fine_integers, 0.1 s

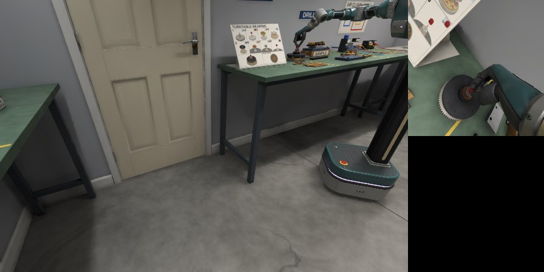R 531 -362 964, 2 -1 -100, 94 -35 3, 0, tips 14 39 123, 23 53 124, 5 49 121, -10 42 61, -21 40 55. Base. Camera 700 1440 1100, 29 -82 -50, -95 -32 -2
53051,-36212,96425,25626,17829,243,0,1396,3926,12310,2311,5298,12440,543,4904,12071,-1023,4151,6112,-2135,4033,5544,0,0,0

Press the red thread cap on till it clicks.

52780,-36358,93741,25768,17893,-31,0,1604,4451,12204,2244,5162,12359,567,5295,12415,-1031,4161,6039,-2085,4039,5559,15,17,3
